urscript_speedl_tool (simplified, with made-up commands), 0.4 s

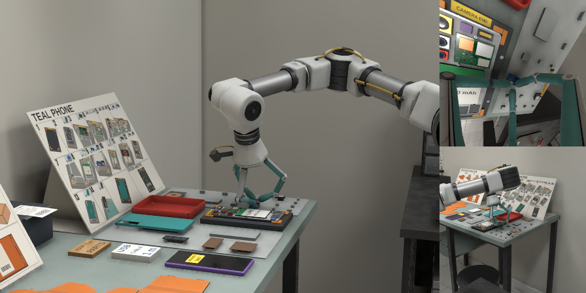R 94 474 1628, 14 93 35, 45 -37 81, 12, tips 0 -12 167, 11 6 167, -11 6 167. Base. Camera 476, 0 19 98, 100 0 0

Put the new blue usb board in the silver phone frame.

speedl(in_tool([0.001, -0.001, 0.023, 0.00, 0.00, -0.01]), a=5)
rq_move(238)
set_thumb([0.000, 0.000, 0.000])
set_index([0.000, 0.000, 0.000])
set_middle([0.000, 0.000, 0.000])
set_base([0.000, 0.000, 0.000])
